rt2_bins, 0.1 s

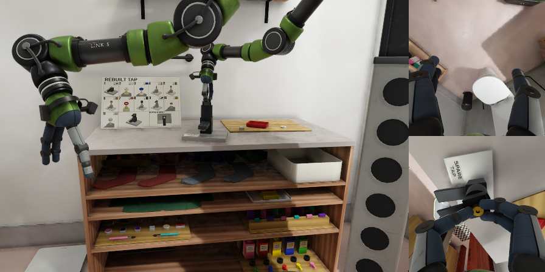R 632 -195 170, 0 0 -100, 40 -92 1, 8, tips 0 -14 128, 12 12 129, -12 12 129. L 443 593 129, 0 0 -100, -100 0 0, 126, tips 0 75 145, 12 -74 147, -12 -74 147. Base. Camera -142 906 344, 56 -79 -24, -81 -58 1

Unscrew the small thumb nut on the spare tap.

0 128 128 128 128 128 128 231 128 127 128 128 129 128 128 129 128 128 128 128 128 128 128 0 128 128 128 128 128 128 128 128 128 128 128 128
